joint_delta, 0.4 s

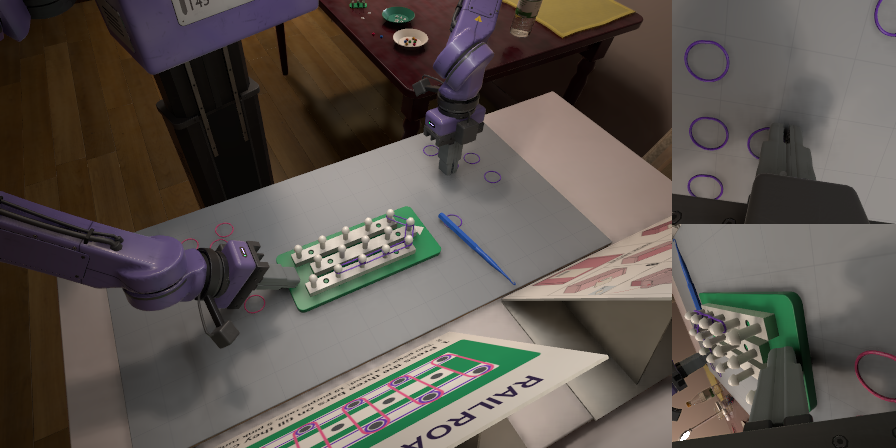R joints 73 68 70 109 -38 -27 -164, 444 -158 32, 20 76 -62, -15 -60 -78, 0. L joints 84 61 67 117 -93 -72 68, 433 229 22, 13 -4 -99, -26 -97 0, 3. Torso joints 821. Base. Camera 760 -313 612, -48 38 -79, 64 77 -1

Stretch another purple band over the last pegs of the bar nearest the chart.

R499489492490492503506501 L498497501493503507493497 T499 B500500500
